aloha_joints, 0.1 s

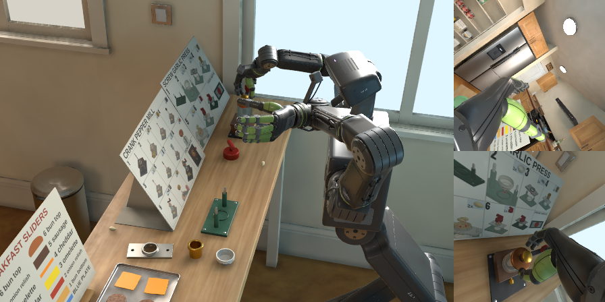R joints 133 91 -117 114 61 -90 66, 405 -507 156, 0 0 -100, 69 -73 0, 50, tips 15 14 124, 24 79 125, 7 80 126, -10 40 65, -21 39 59. L joints 9 146 53 140 -109 109 16, 320 251 536, 98 12 17, 13 -99 -9, 96, tips 15 12 123, 21 -106 124, 4 -106 125, -13 -107 122, -28 -104 102. Torso joints 396. Base. Camera 156 1522 1291, 13 -82 -56, -99 -16 1
[0.150, 2.556, 0.921, 2.442, -1.897, 1.909, 0.280, 1.00, 0.015, 0.012, 0.123, 0.021, -0.106, 0.124, 0.004, -0.106, 0.125, -0.013, -0.107, 0.122, -0.028, -0.104, 0.102, 2.315, 1.588, -2.042, 1.989, 1.067, -1.574, 1.150, 0.53, 0.015, 0.014, 0.124, 0.024, 0.079, 0.125, 0.007, 0.080, 0.126, -0.010, 0.040, 0.065, -0.021, 0.039, 0.059, 0.396, 0.000, 0.000, 0.000]

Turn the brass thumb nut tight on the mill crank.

[0.151, 2.556, 0.921, 2.442, -1.897, 1.908, 0.280, 1.00, 0.015, 0.012, 0.123, 0.021, -0.106, 0.124, 0.004, -0.106, 0.125, -0.013, -0.107, 0.122, -0.028, -0.104, 0.102, 2.319, 1.571, -2.031, 1.985, 1.078, -1.583, 1.152, 0.52, 0.015, 0.014, 0.124, 0.024, 0.080, 0.125, 0.006, 0.080, 0.126, -0.010, 0.040, 0.065, -0.021, 0.039, 0.059, 0.396, 0.000, 0.000, 0.000]
